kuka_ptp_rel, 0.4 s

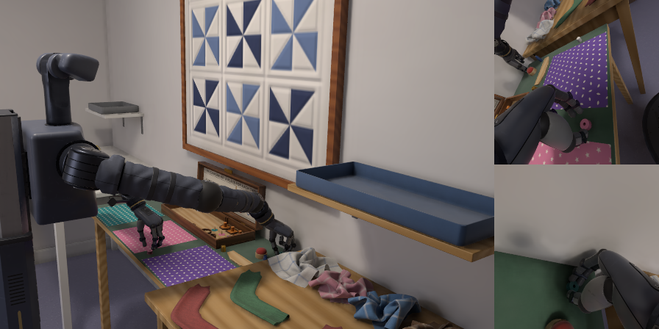R joints 72 21 -94 52 -135 56 -105, 730 -206 16, 1 0 -100, 91 -41 1, 13, tips 14 33 124, 23 61 125, 6 61 125, -10 43 56, -22 42 51. L joints 37 46 -75 133 34 -60 23, 332 50 35, 0 0 -100, -51 86 0, 28, tips 15 -27 124, 23 -69 126, 6 -71 125, -10 -41 65, -21 -39 59. Torso joints 631. Base. Camera -215 -1473 705, 52 82 -23, 85 -53 1

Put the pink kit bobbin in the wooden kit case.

R: PTP_REL {A1 -0.02, A2 -0.02, A3 0.00, A4 -0.06, A5 0.01, A6 -0.03, A7 -0.02}
R: GRIP(0.3)
L: PTP_REL {A1 -0.89, A2 -0.22, A3 -1.38, A4 -1.92, A5 -1.76, A6 2.15, A7 -0.13}
L: GRIP(30.2)
L: SET_thumb({thumb_x -0.9, thumb_y 3.5, thumb_z 0.1})
L: SET_index({index_x 0.0, index_y -0.9, index_z -0.1})
L: SET_middle({middle_x 0.0, middle_y 1.2, middle_z 0.0})
L: SET_little({little_x 0.2, little_y -0.5, little_z 1.0})
